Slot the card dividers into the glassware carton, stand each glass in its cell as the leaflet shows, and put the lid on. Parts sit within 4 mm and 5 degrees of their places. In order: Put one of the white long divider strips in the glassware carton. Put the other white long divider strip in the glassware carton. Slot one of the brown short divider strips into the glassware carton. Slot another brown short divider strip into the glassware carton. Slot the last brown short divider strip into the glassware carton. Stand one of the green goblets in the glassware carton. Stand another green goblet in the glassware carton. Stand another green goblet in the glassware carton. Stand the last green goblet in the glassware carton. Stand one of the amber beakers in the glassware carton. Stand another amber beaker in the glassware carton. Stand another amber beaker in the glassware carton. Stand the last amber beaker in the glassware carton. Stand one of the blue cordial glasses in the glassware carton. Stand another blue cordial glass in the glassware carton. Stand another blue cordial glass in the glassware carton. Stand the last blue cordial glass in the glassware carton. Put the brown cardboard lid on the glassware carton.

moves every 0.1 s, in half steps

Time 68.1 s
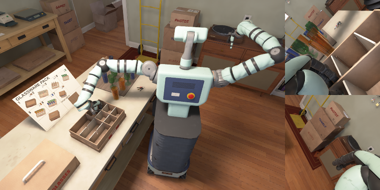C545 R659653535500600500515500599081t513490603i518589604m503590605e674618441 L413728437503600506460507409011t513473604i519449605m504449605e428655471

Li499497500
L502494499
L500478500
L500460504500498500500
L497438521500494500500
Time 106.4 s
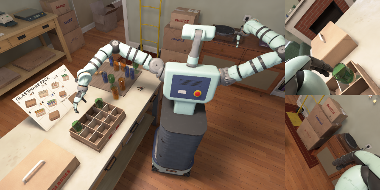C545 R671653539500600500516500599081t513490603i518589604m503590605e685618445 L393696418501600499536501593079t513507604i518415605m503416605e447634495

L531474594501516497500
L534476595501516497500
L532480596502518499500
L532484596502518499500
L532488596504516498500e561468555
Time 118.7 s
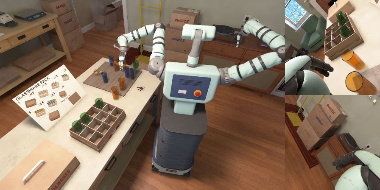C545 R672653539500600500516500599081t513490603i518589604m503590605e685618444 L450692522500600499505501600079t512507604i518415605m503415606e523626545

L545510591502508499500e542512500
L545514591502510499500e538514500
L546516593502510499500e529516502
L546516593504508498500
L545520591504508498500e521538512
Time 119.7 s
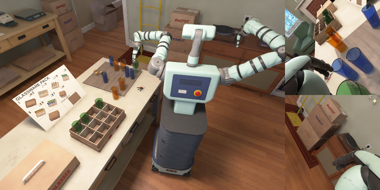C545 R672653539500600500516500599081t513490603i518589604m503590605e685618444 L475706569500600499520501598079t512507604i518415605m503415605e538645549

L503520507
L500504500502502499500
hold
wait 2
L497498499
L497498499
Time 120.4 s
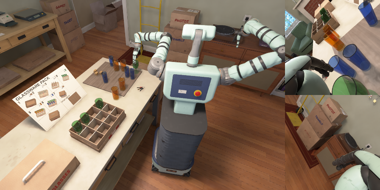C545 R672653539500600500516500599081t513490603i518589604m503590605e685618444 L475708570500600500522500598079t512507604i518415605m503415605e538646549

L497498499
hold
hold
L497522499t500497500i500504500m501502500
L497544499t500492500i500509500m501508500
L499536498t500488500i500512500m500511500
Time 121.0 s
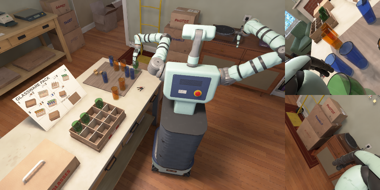C545 R672653539500600500516500599081t513490603i518589604m503590605e685618444 L475713570500600500521500598073t513504605i518419605m504417605e538650550

L498518496t500489500i500512500m500511500
L498506496t500490500i500512500m500512500
Lt500488500i500512500m500512500
Lt500501500i500499500m500512500
Lt500495500i499502500m500499500
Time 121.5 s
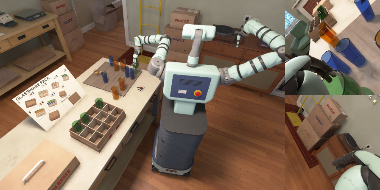C545 R672653539500600500516500599081t513490603i518589604m503590605e685618444 L475716570500600500521500598051t513495605i518431606m503432606e538652551

Lt501487499i499506499m500500499
Lt501478498i499511499m500502499
L499494498t501479497i500513498m500506498
L498478496t501479497i500514498m500508498
L497458495500498500500e494470496
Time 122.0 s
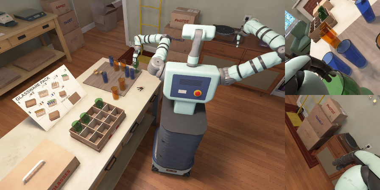C545 R672653539500600500516500599081t513490603i518589604m503590605e685618444 L475713570500600500521500598049t513492604i518430605m503431605e538651550

L495432489500494500500
L491410480500492500500m501507499
L484400472500490500500
L480402463500488500500e487444486
L475414452500486500500e487446482
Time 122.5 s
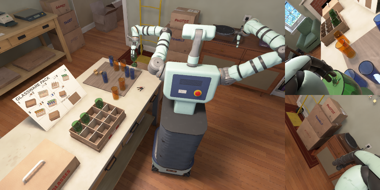C545 R672653539500600500516500599081t513490603i518589604m503590605e685618444 L471689563500600501512499599049t513492604i519431605m503431605e536636547

L470428441500486500500e484456485
L460454426497488499500e484478494
L454478411497488499500e482488500
L450492404498486501500e479494503
L451494401498486501500e470500507
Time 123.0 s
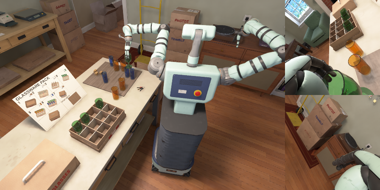C545 R672653539500600500516500599081t513490603i518589604m503590605e685618444 L460680541500600501499499600049t513492604i519431605m503431605e532628545

L451494401498486501500e469502508
L450496404498486501500e458502509
L450496404498488501500e448500507
L449496402498488501500e440498504
L449496402499486503500e437500503
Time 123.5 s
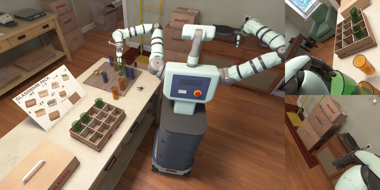C545 R672653539500600500516500599081t513490603i518589604m503590605e685618444 L446680515501600501486500599049t513492604i519431605m503431605e518627546

L451494401499486503500e431500499
L451494401498488501500e426498493
L452496403498488501500e421498487
L450496404499486503500e418500481
L450494404499486503500e415500474
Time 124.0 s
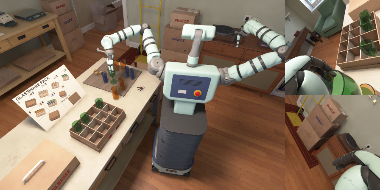C545 R672653539500600500516500599081t513490603i518589604m503590605e685618444 L433679488501600501473499596049t513492604i519431605m503431605e496625542

L449494402498488501500e417502469
L449494402498488501500e415504461
L451494401499486503500e419506454
L451494401499486503500e419508446
L452494403499488503500e423510439
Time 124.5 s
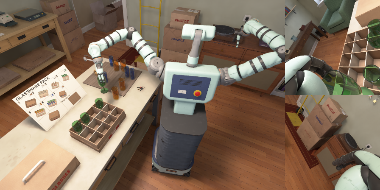C545 R671653539500600500516500599081t513490603i518589604m503590605e685618445 L420678462501600501460499592049t513492604i519431605m503431605e472626529

L452496403497488504500e427514435
L449496402497488504500e430518427
L449498402499488503500e433522419
L454504407499488503500
L459510418499488503500
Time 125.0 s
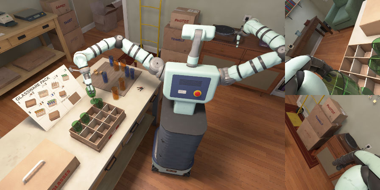C545 R671653539500600500516500599081t513490603i518589604m503590605e685618445 L407679436501600501449500586049t513492604i519431605m503431605e452631508

L470520441499490503500
L485526467499494503500
L493516486
hold
hold
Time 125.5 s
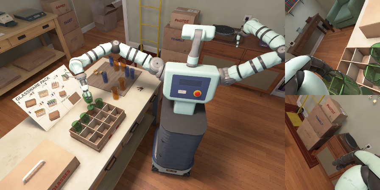C545 R671653539500600500516500599081t513490603i518589604m503590605e685618445 L403684430500600500446500584049t513492604i519431605m503431605e447636499

hold
hold
hold
L504496498
L505496497
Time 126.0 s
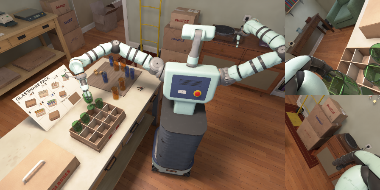C545 R671653539500600500516500599081t513490603i518589604m503590605e685618445 L403684430500600500446500584049t513492604i519431605m503431605e447636499

hold
hold
hold
L499512498
L499528498499500498500
L499550498
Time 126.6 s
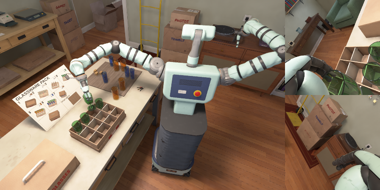C545 R671653539500600500516500599081t513490603i518589604m503590605e685618445 L403687430501600500446500584049t513492604i519431605m503431605e447636499

L499568498
L501580497
L502582499
L502576499
L504564498
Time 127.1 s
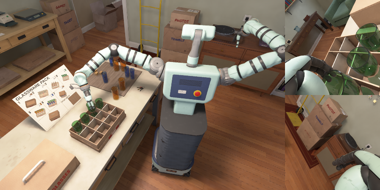C545 R671653539500600500516500599081t513490603i518589604m503590605e685618445 L403709430501600500446501584049t513492604i519431605m503431605e445640495

L502546499
L502526499
L501512497
L501504497
L501500497
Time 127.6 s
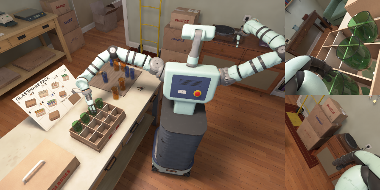C545 R671653539500600500516500599081t513490603i518589604m503590605e685618445 L403717430501600500446501584049t513492604i519431605m503431605e443643493

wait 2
L502500499t500490500i499507500m500504500
Lt500499500i500501500m500501500
Lt500501500i500499500m500499500
Lt500501500i500498500m500498500
L499498498t500502500i500498500m500497500
L501494497t500502500i500498500m500497500
L501476497t500507500i500491500m500492500
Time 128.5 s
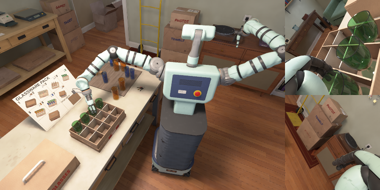C545 R671653539500600500516500599081t513490603i518589604m503590605e685618445 L403717430501600500446501584055t513496604i519427605m503427605e443642493

L503456501t500512500i499487500m500487500
L515436517500508500500i499491501
L524422537500514500500i499494500e534452562
L538428557500518500500
L549444574500522500500
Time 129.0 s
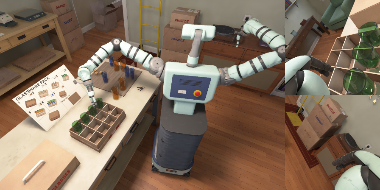C545 R671653539500600500516500599081t513490603i518589604m503590605e685618445 L408701438500600500454500589080t513507604i518414605m503415606e451633506

L554462585499524498500
L556476591501522497500
L556492591501522497500
L558510590501524497500
L555526589502524499500e580504571
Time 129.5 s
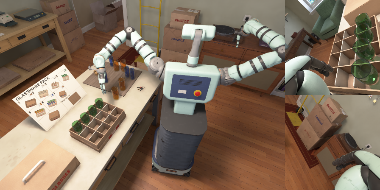C545 R672653539500600500516500599081t513490603i518589604m503590605e685618445 L422697461499600499473501596080t513508604i518415606m503415605e472624528

L554538585502522499500e576518566
L550550578501522497500
L542558566501520497500
L528554544502512499500
L515542522502506499500
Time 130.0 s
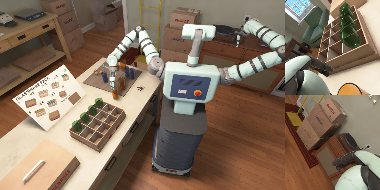C545 R672653539500600500516500599081t513490603i518589604m503590605e685618444 L435711483499600499494501600080t513507604i518415606m503415605e488630542

L506524508
hold
hold
hold
L499522498502502499500t500494501i500503500m500505500e488506497
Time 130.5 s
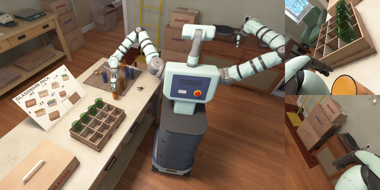C545 R672653539500600500516500599081t513490603i518589604m503590605e685618444 L436715484500600500495500600080t513507604i518415606m503415605e488631542

L498544501t500488501i500509500m500511500e479516499
L498536501t500488500m500511500e486518502
L497518499t500491500m500512500e491508500
Lt500492499i500506499m500512500e495504498
L501498497t500490500i500509500m500512500
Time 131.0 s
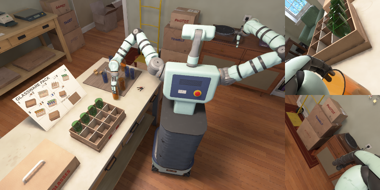C545 R672653539500600500516500599081t513490603i518589604m503590605e685618444 L436722485500600500495500600052t513493605i518427606m503430606e484634542

Lt500499500i500510500m500498500
Lt499502500i500511500
Lt499496500i500499500m500503499
Lt500486499i500503499m500507499
L501494497t502477497i500506498m500510498
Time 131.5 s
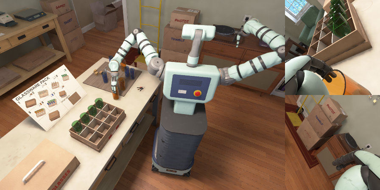C545 R672653539500600500516500599081t513490603i518589604m503590605e685618444 L436722485500600500495500600049t513493605i518432606m503431606e484634542

L501482493i500510498
L499468485t501480497i499511499m501510498
L495452467i499512499m501511498
L492438446
L492434433e486464471
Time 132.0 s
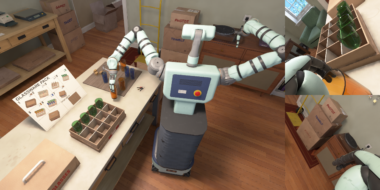C545 R672653539500600500516500599081t513490603i518589604m503590605e685618444 L434710476500600501495499600047t513492605i518432605m503431605e484629539

L493438424e479464466
L492440422e477470466
L491440420e477472465
L490442418
L490446418
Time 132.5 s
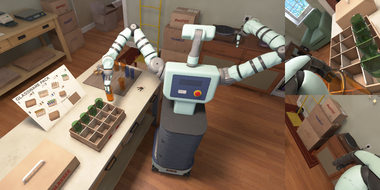C545 R672653539500600500516500599081t513490603i518589604m503590605e685618445 L432695454500600501495499600047t513492605i518432605m503431605e477620528

L490450418
L492456422e471484456
L492474437e476488463
L496490455e479498475
L498498477e488502488
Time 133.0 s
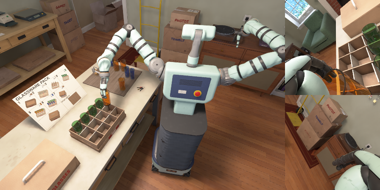C545 R672653539500600500516500599081t513490603i518589604m503590605e685618445 L430688438500600501495499600047t513492605i518432605m503431605e469616517

hold
hold
hold
L500510500497500499500
L501526502496500497500
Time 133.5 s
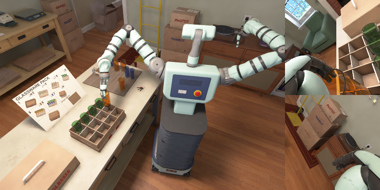C545 R672653539500600500516500599081t513490603i518589604m503590605e685618445 L430690438501600499496501600047t513492605i518432605m503431605e468617517

L501550502
L500570500
L499580498500500500500
L501582497
L502576499
